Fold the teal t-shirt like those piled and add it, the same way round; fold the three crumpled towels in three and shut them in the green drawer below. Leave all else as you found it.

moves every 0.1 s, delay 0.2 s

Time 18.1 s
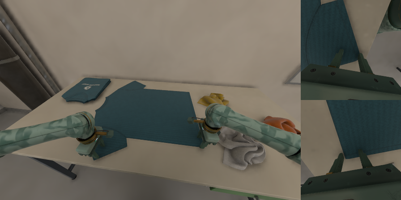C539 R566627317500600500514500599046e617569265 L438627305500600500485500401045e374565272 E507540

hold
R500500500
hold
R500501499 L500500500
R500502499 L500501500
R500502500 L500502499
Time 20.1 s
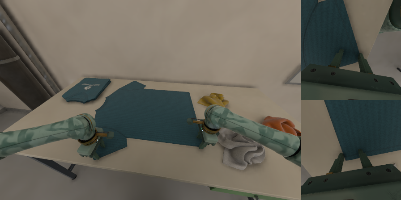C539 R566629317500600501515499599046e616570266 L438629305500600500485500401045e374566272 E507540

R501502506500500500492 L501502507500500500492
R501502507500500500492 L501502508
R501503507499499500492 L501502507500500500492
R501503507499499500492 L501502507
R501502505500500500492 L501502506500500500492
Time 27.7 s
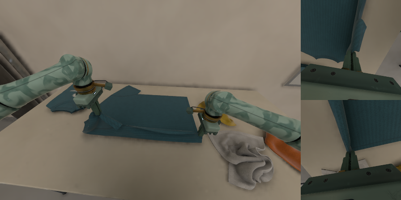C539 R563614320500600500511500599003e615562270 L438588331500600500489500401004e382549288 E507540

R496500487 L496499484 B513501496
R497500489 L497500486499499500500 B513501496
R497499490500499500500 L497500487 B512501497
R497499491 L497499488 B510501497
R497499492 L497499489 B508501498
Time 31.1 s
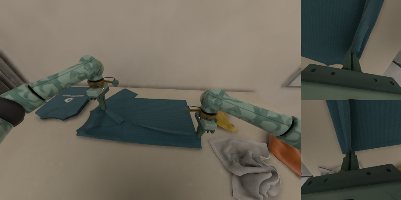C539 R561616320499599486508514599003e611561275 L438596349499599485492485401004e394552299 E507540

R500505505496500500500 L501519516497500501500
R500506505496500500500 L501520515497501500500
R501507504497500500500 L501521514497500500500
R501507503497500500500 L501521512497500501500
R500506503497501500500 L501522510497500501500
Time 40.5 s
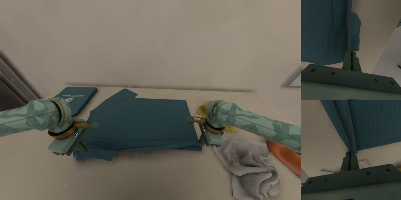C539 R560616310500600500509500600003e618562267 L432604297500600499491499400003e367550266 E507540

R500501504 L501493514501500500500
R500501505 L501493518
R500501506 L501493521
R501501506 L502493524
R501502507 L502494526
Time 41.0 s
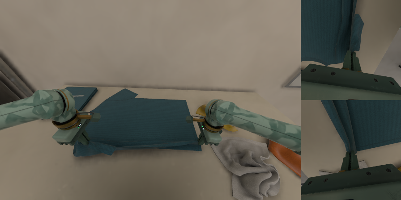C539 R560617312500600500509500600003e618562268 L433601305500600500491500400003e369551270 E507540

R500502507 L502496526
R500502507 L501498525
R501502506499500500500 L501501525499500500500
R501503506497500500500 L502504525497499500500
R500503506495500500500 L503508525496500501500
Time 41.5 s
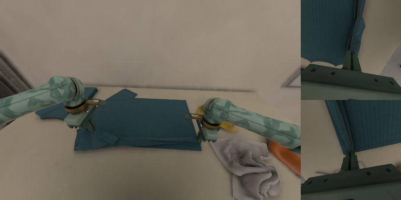C539 R560618316500600500509500600003e616563269 L434599319500600499491499400003e374553278 E507540

R500503506495500500500 L502510525496500501500
R501504506496500500500 L502512524496500500500
R501504505496500500500 L502514523496500500500
R501504505495500500500 L502515523496500501500
R500503505495500501500 L502515523496500501500e520512515
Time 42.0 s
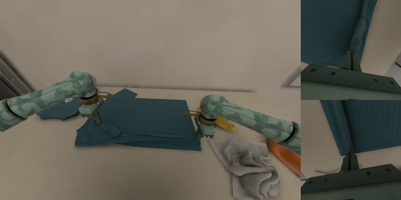C539 R561620319500600491509509599003e613564273 L435605333499600490492490401003e382556288 E507540

R500503505495500501500 L502515522496500500500
R500503504495500500500 L502516520496500500500
R500504503495500500500 L501517519496500501500
R501504503495500500500 L501518519496500501500
R501504503495500500500 L501518518496500500500
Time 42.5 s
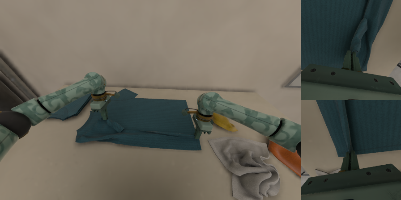C539 R561622322499598481508519598003e609564276 L436613345499598481492481402003e393562296 E507540

R500504503496500501500 L501518516496500500500
R500503502497500501500 L501516512497500501500
R500502501497500500500 L501513510497500501500
R500502501497500500500 L501510507
L500507505499500500500
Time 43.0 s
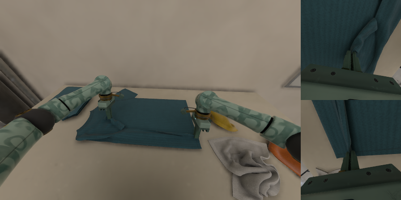C539 R561624323498596473508527596003e605565279 L437623353498596473492473404003e406566302 E507540

hold
L500500501
hold
hold
hold
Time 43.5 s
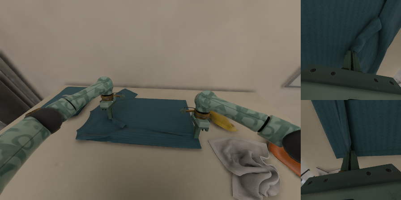C539 R561625324498596472508529595003e604565280 L437625355498596471492471405003e411567304 E507540

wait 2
R500500500 L500500502
R500500501 L500501504
R500501502499500500500 L501501505
L501500505
R500500500 L501500504
hold
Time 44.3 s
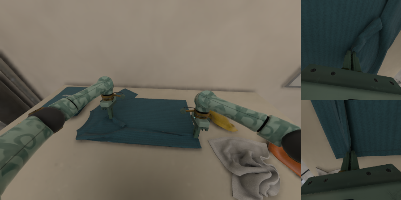C539 R561625324497596471508529595003e603565281 L437626357498596471492471405003e413567305 E507540

hold
L499499499
hold
hold
hold
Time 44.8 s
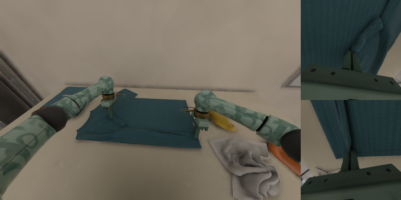C539 R561625325498596471508529595003e603565281 L437626358498596471492471405003e414567306 E507540

R500500501502500500521 L500500501501500500521
R500500503504500500500 L500500503503500500500
R500500505506500499500 L500500505506500500500
R500499508508500499500 L501500508508500499500
R501499511509500499500 L501500510509500499500
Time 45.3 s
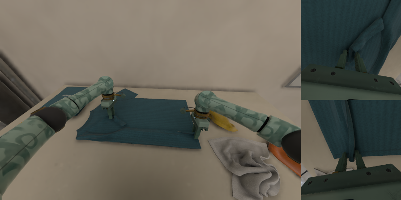C539 R561626325498596474508527596024e603565280 L437626359498596473492473404024e414567305 E507540

R501499513510500500500 L501499512509500500500
R501499516510500500500 L501499515510500500500
R501498518510500499500 L502498517510500499500
R501497516509500499500 L502496515509500499500
R501495512507500499500 L501494511507500499500
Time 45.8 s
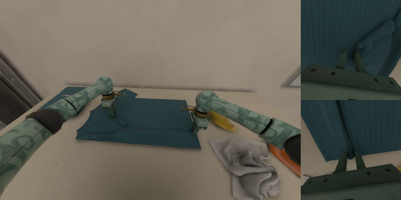C539 R562625332499599490509510599024e605566279 L438626365498599489492489401024e411568304 E507540

R501489507504500500500 L500490507504500500500
R500484504 L500485504
R500480502 L501480502
R500478501e501492503 L501477501
R501480501 L500480500
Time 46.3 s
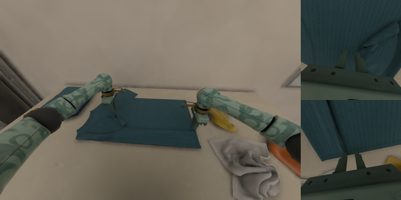C539 R562620338500600500509500600024e605565279 L438621371499600500492500400024e410567304 E507540

R501486500 L499485500
R500492500
L500497500
hold
hold
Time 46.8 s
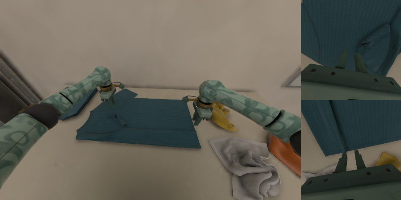C539 R562612338500600500509500600024e605561280 L438613371499600500492500400024e409563305 E507540

R500499497500500500514 L500500497500498500531
R500499494 L500500495500495500500
R499500491 L500500492500492500500
R499501489 L501500490500489499500
R499501487 L502501488500486499500
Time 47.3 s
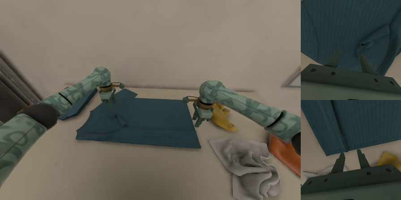C539 R562612337500600500509500600038e606561280 L438613370499600500497500400055e409563305 E507540

R499501485 L501502486500484500500
R499502485 L501503485500483500500
R499502485 L502504486500483500500
R499502485 L501505486500484500500
R498503486 L501505486499484499500
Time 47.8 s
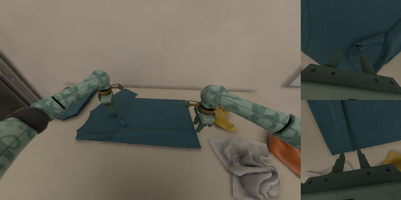C539 R561613330500600500509500600038e610561276 L439614363500600500525500403055e402564301 E507540

R499503486 L501505485499483499500
R499504486 L501506485500483500500
R499505486 L501507485500484500500
R499506486 L502508486500484500500
R499506487 L502510485500484500500
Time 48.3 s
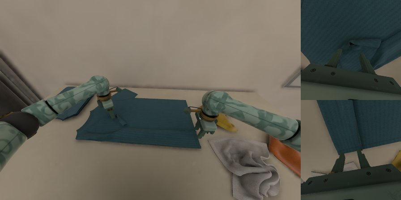C539 R561615323500600500509500600038e613562273 L440617356500600500551500414055e397565298 E507540

R499507487 L502512485499484500500
R499506488 L501513487499485500500
R499505490 L501513488500487500500
R499505492 L500511491500491499500
R499504494 L500508494500494499500
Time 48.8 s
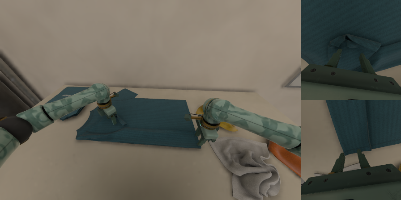C539 R560619316500600500509500600038e616564269 L441624348500600500576500435055e393566294 E507540

L501504496500496500500
hold
L500499500
hold
hold
hold
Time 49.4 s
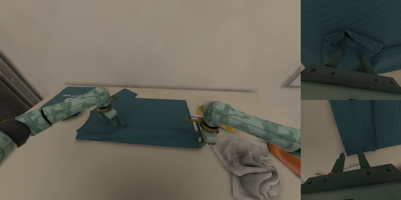C539 R560620314500600500509500600038e616565268 L441627346500600500581500442055e392568292 E507540

L501499501
L503499504
L505499506
L506500508
L508500511
L509499513
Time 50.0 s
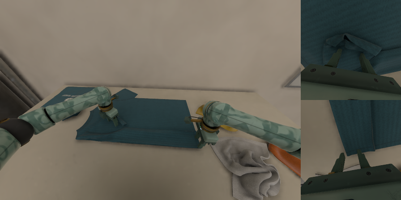C539 R560620314500600500509500600038e616565268 L442627348500600500581500442055e393568294 E507540

L510499513
L510499513
L510499513
L510500514
L510500514
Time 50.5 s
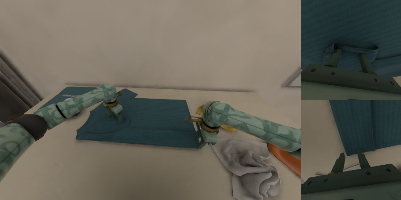C539 R560620314500600500509500600038e616565268 L448627355500600500581500442055e401568299 E507540

L510499514
L510498514
L511498514
L511497514
L509495513
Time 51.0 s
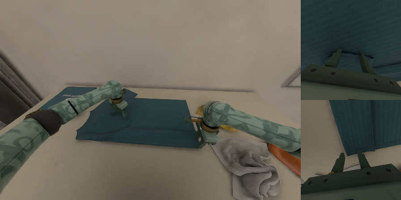C539 R560620314500600500509500600038e616565268 L453627363500600500581500442055e410568303 E507540

L505494509
L502491506
L500487503500500500500
L499484502
L498484501
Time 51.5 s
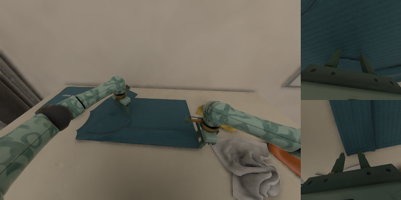C539 R560620314500600500509500600038e616565268 L456624368500600500581500442055e417566307 E507540

L498485501
L498488500
L498491500
L499495499
L500498499
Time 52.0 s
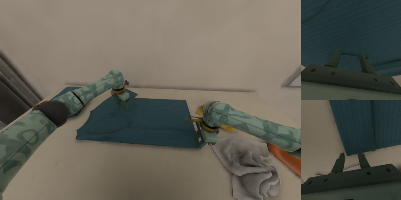C539 R560620314500600500509500600038e616565268 L455616369500600500581500442055e416562308 E507540

hold
hold
L496500496500502500492
L490499491500505500500
L484499487500507500492
L480499484500508500492
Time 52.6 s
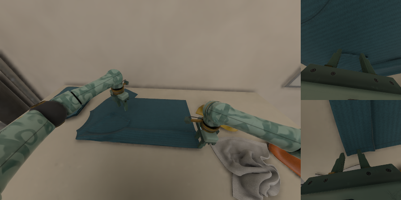C539 R560620314500600500509500600038e616565268 L454616368500600500580500440047e415562308 E507540

L475500480500511500500
R500500500 L471500476500513500500
L470500476500514500500
L470500476499515500500
R500501499 L472501476499515500500
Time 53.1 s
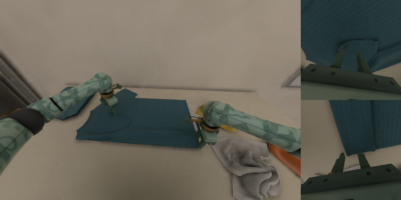C539 R560621314500600500509500600038e616565268 L441615358500600501566501425039e400563300 E507540

L473500477500514500500
R500501500 L474500478500514500500
L475501479499514500500
R500501500 L476501480499514500500
L477501481500515500500
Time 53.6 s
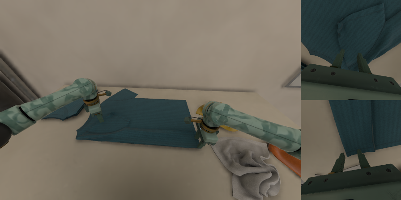C539 R560621314500600500509500600038e616565268 L426616346500600500543500410039e385563288 E507540

R500501499 L478500481500515500500
R500502499 L479501481500514501500
R500502500 L479502482500513501500
R500502500 L480504483500513500500
R500503499 L482509485500512500500
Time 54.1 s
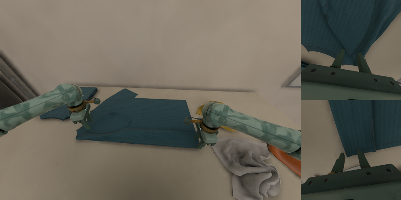C539 R560622314500600500509500600038e616566268 L414617335500600500517500402039e374560276 E507540

R500505499 L484513486500511500500
R500505500 L486514487500510500500
R500504500 L489513490500508500500
R500503500 L493510493500506500500
L495507495500504500500
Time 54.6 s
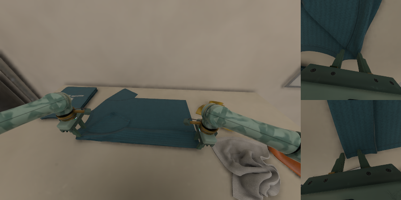C539 R560624314500600500509500600038e616567268 L406622328500600500498500400039e369557267 E507540

hold
R500500499 L499501499
hold
hold
hold
hold
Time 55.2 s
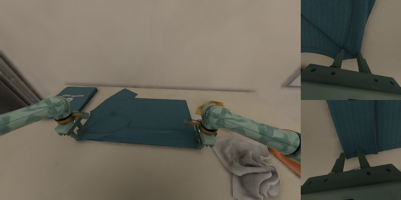C539 R560625314500600500509500600038e616567268 L403625326500600500491500400039e368556265 E507540

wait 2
R500501500 L500501499
R500502500 L500502499
R500502499 L500502500
R500502499 L500502500
R500503500 L500502499
R500503500 L501503499
R500503500 L500503500
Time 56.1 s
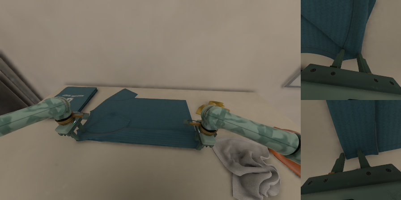C539 R560626314500600500509500600038e615568267 L403626326500600500491500400039e368557265 E507540

R500503499 L500502500
R500502499 L500502500500500500497
L500502500
R500502500 L500502500
L500502500
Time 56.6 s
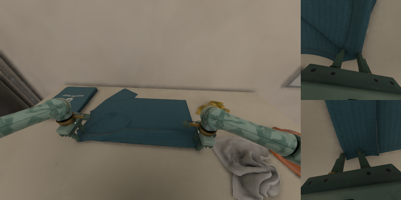C539 R560628314500600500509500600038e615569267 L403628326500600500491500400039e368557265 E507540

hold
L500501500
hold
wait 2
R500502500500500500492 L500501500500500500492
R500502501 L500501501
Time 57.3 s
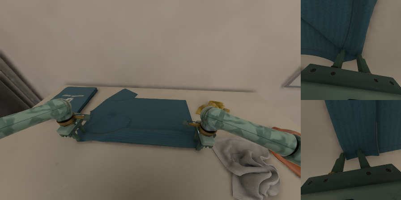C539 R560628314500600500509499600038e615569267 L403629326500600500491500400037e368558265 E507540

R500502502499500500492 L500502503500500500492
R500502503 L500502504
R500502503499500500492 L500501503500500500492
L500502502
R501502500500500500493 L500502501500500500494
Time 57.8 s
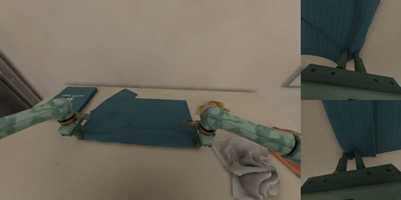C539 R560628316500600500509500600015e615569268 L404629328500600500491500400013e368558266 E507540

hold
R500502500500500500497 L500502500500500501497
hold
R500503499
hold
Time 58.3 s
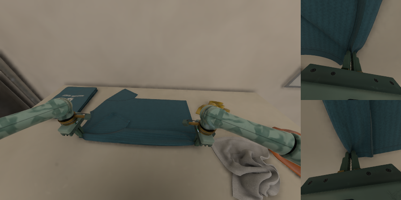C539 R560628316500600501509499600006e615569268 L404629328500600500491500400005e369559266 E507540

R501503500499500500497 L500502500500500500497
hold
hold
R501500499 L500499500
R501497498 L499496499
R501495495 L498494496
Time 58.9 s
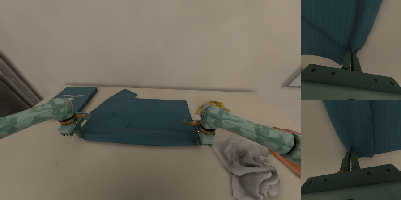C539 R560628316500600500509500600006e614569268 L404629328500600500491500400004e369559266 E507540

R501493492 L498493492
R500495486 L498495486
R500498481 L498497481
R499499479 L497498479
R499499479 L498499479
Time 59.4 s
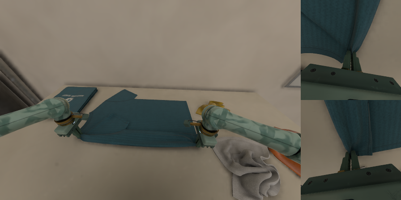C539 R560625312500600500509500600005e616567266 L403626324500600500491500400004e367555263 E507540

R499500480 L498500481
R499500481 L498500481
R499499481 L498500481
R498499481 L498500481
R498500481 L498500482
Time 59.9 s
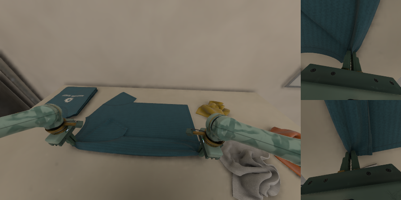C539 R560625301500600500509500600005e620567262 L402626314500600500491500400004e364548256 E507540

R499500483 L498500483
R500500487 L499499487
R500500491 L499499491
L499500495
hold
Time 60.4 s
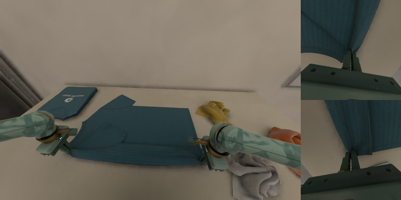C539 R559625292500600500509500600005e623566258 L401626305500600500491500400004e362542251 E507540

hold
hold
R500499499
hold
B498500500
R500500500 B489500500
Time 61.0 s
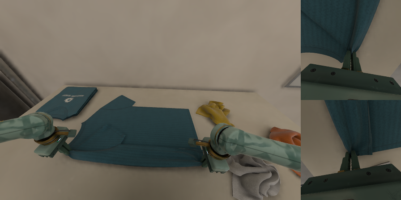C539 R559625291500600500509500600005e623566258 L401626304500600500491500400004e362541250 E507540

B475499500
B460498499
L500498496 B451498499
B450498499
B457498499
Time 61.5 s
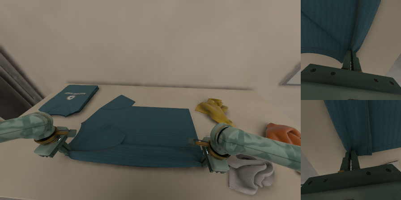C539 R559625291500600499509501600005e623566257 L401626303500600499491499400004e362541250 E507540

B470499499
B486500500
hold
hold
hold
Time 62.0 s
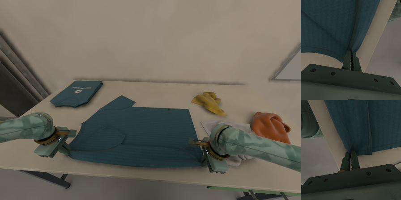C539 R559625292500600500509500600005e623567259 L401626304500600500491500400004e362541251 E507540

hold
hold
hold
hold
hold
